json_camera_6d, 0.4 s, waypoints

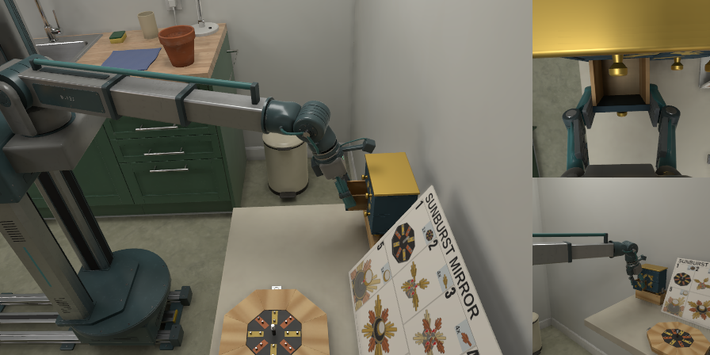R 204 40 1022, 45 71 54, -5 63 -78, 57. Camera 1619, -9 -78 -62
{"arm": {"position": [0.204, 0.040, 1.022], "rotation": [0.889, -0.324, -0.324, -0.055, 0.628, -0.777], "gripper": 0.057}}

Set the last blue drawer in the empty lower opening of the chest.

{"arm": {"position": [0.229, 0.039, 1.019], "rotation": [0.888, -0.325, -0.326, -0.055, 0.627, -0.777], "gripper": 0.068}}
